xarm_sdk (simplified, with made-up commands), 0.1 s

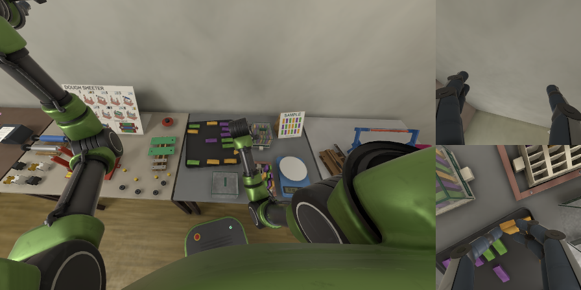R 490 -244 101, -7 -7 -99, -84 54 2, 19, tips 0 -19 145, 12 20 147, -12 14 145. L 714 346 728, 94 17 28, 26 16 -95, 126, tips 0 75 145, 12 -74 147, -12 -74 147. Base. Head -14 57. Camera 103 -16 781, 53 -13 -84, -24 -97 0
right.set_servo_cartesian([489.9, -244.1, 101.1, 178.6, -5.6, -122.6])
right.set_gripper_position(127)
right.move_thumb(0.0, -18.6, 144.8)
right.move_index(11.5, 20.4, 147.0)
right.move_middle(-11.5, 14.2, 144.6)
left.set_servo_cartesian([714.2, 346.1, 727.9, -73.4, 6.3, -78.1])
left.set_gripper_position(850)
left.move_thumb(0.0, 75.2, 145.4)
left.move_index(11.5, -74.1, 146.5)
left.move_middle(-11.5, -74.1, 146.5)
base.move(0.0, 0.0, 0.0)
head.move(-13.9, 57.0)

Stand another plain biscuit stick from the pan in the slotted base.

right.set_servo_cartesian([417.2, -281.3, 108.5, 181.9, -23.0, -122.4])
right.set_gripper_position(26)
right.move_thumb(0.0, -13.7, 143.1)
right.move_index(11.5, 12.0, 144.7)
right.move_middle(-11.5, 14.6, 144.9)
left.set_servo_cartesian([714.1, 345.9, 727.9, -73.4, 6.3, -78.1])
base.move(-0.3, -0.1, 0.0)
head.move(-13.7, 56.9)
